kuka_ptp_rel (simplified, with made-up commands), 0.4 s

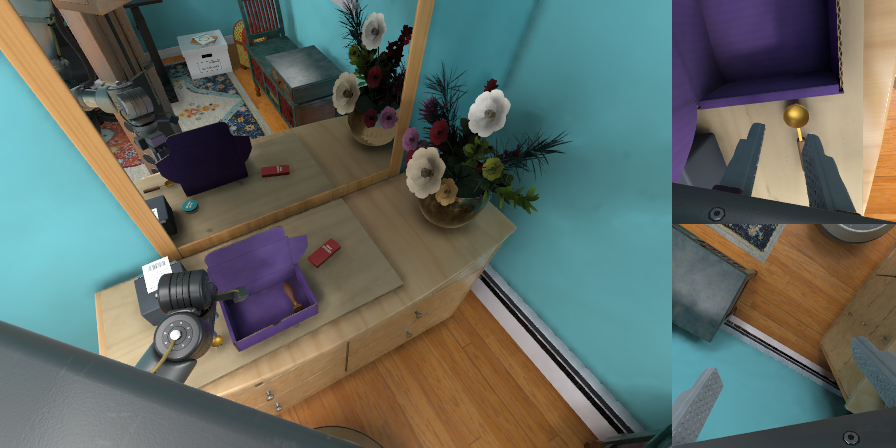R joints -14 126 6 119 -64 25 131, 377 -509 1229, 0 0 -100, 0 100 0, 110. L joints -15 14 -3 117 35 -100 85, 314 374 844, 6 11 -99, -92 -37 -10, 33. Torso joints 894. Base. Head 16 52. Camera 122 21 1583, 59 17 -79, 28 -96 0

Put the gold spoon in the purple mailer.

R: PTP_REL {A1 -0.06, A2 0.00, A3 0.01, A4 -0.05, A5 0.02, A6 0.00, A7 -0.03}
L: PTP_REL {A1 -1.37, A2 -0.84, A3 4.56, A4 -5.39, A5 5.81, A6 -0.58, A7 9.29}
